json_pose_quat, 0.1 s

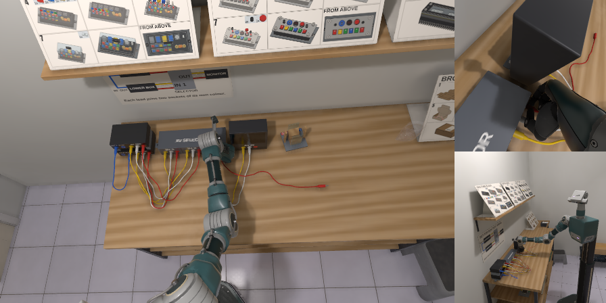R 512 -540 22, 38 21 -90, -59 -70 -41, 0, tips 16 36 106, 19 56 108, 7 45 62, -10 43 56, -22 42 51. Base. Camera -25 -304 1276, 38 -19 -91, -62 -78 -10
{"arm": {"position": [0.512, -0.540, 0.022], "rotation": [0.172, -0.909, 0.350, -0.144], "gripper": 0.000, "thumb": [0.016, 0.036, 0.106], "index": [0.019, 0.056, 0.108], "middle": [0.007, 0.045, 0.062], "ring": [-0.010, 0.043, 0.056], "little": [-0.022, 0.042, 0.051]}, "base": [0.000, 0.000, 0.000]}

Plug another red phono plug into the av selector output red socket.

{"arm": {"position": [0.509, -0.537, 0.022], "rotation": [0.173, -0.909, 0.351, -0.144], "thumb": [0.016, 0.035, 0.106], "index": [0.019, 0.055, 0.108], "middle": [0.007, 0.045, 0.063], "little": [-0.021, 0.041, 0.052]}}
